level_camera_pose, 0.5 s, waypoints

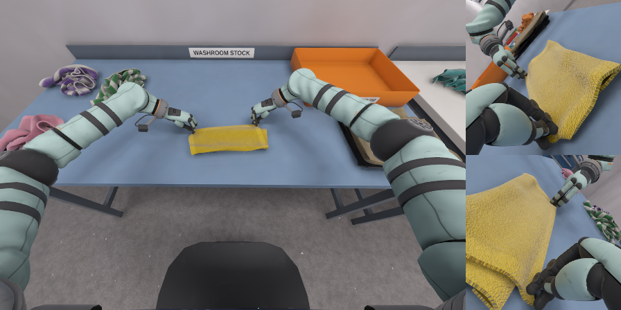R 94 461 434, -11 99 1, -99 -11 4, 0, tips 11 51 100, 18 39 104, 4 31 102. L -159 459 391, 22 98 2, -97 22 -9, 0, tips 12 -50 101, 18 -45 105, 4 -37 100. Base. Head 0 46. Camera 1274, 0 85 53, 100 0 0
R524615359489599501401489504000t500500500i500500500m500500500 L460615348522598502403522491000t500500500i500500500m500500500 B500500500 E500500

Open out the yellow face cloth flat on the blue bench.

R524616359490599500401490504000t507525482i496477485m501494496 L460615348521598502403521491000t506475483i497522488m500505498
